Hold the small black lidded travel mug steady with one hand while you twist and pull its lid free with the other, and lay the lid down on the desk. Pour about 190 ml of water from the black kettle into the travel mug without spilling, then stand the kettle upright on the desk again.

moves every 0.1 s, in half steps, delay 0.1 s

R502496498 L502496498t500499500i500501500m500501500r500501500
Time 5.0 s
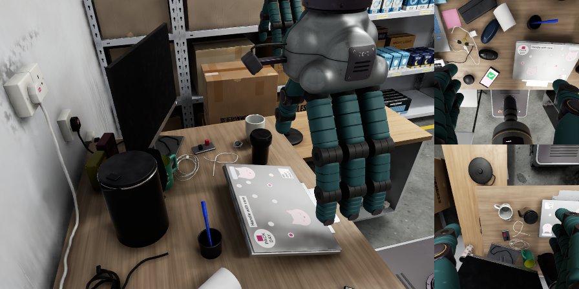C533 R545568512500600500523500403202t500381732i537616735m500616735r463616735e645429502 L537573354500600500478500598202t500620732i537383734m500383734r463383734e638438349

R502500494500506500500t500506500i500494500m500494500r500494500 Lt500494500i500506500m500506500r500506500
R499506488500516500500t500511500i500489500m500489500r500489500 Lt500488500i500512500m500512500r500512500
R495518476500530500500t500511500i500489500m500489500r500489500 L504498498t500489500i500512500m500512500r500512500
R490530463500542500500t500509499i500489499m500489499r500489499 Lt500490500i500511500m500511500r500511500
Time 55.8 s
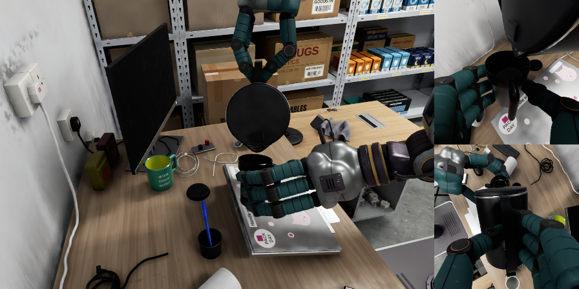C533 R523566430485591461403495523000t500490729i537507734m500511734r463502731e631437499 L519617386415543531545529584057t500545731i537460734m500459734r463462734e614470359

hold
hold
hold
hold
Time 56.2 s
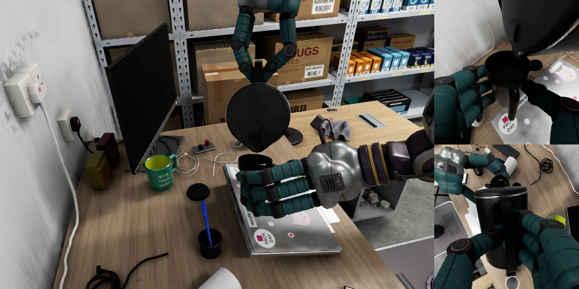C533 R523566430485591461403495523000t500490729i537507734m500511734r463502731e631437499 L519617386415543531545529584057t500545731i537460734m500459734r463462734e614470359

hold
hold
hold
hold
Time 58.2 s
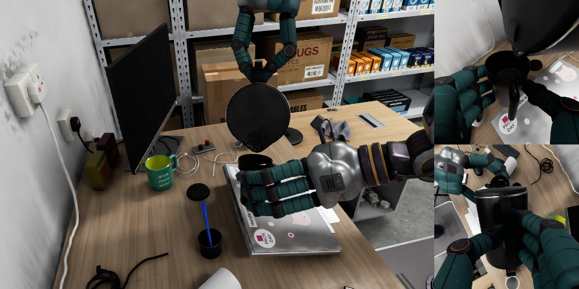C533 R523566430485591461403495523000t500490729i537507734m500511734r463502731e631437499 L519617386415543531545529584057t500545731i537460734m500459734r463462734e614470359

hold
hold
hold
hold
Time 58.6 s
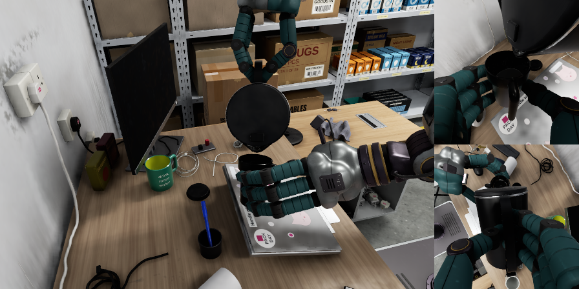C533 R523566430485591461403495523000t500490729i537507734m500511734r463502731e631437499 L519617386415543531545529584057t500545731i537460734m500459734r463462734e614470359

hold
hold
hold
hold
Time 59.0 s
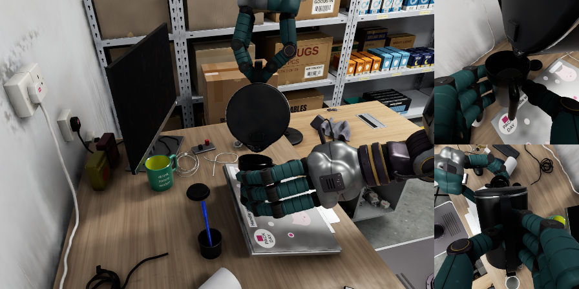C533 R523566430485591461403495523000t500490729i537507734m500511734r463502731e631437499 L519617386415543531545529584057t500545731i537460734m500459734r463462734e614470359

hold
hold
hold
hold
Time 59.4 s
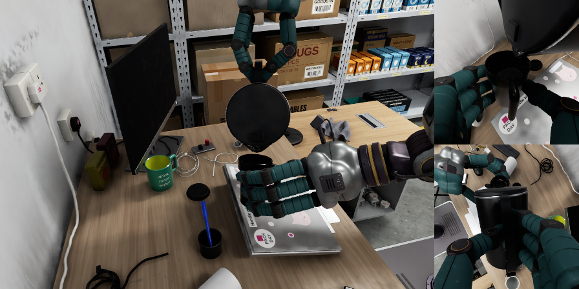C533 R523566430485591461403495523000t500490729i537507734m500511734r463502731e631437499 L519617386415543531545529584057t500545731i537460734m500459734r463462734e614470359

hold
hold
hold
hold
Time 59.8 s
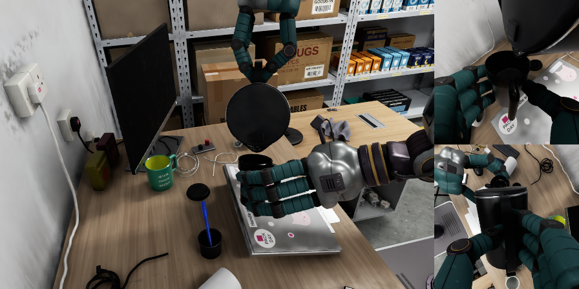C533 R523566430485591461403495523000t500490729i537507734m500511734r463502731e631437499 L519617386415543531545529584057t500545731i537460734m500459734r463462734e614470359

hold
hold
hold
hold
